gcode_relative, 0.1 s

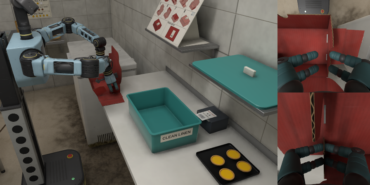R 502 -62 867, 22 0 -98, 1 100 0, 0, tips 19 -6 108, 19 7 108, -19 8 108, -19 -6 107. L 463 141 924, -4 0 -100, 1 100 0, 22, tips 19 19 108, 19 -19 108, -19 -19 108, -19 19 108. Base. Camera 209 -1389 1602, 29 83 -48, 94 -34 -1

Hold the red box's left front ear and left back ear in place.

T1 G91 G1 X0.0 Y0.3 Z0.0
T2 G91 G1 X-0.2 Y0.8 Z-13.0 A0.0 B0.0 C0.0 S27.4
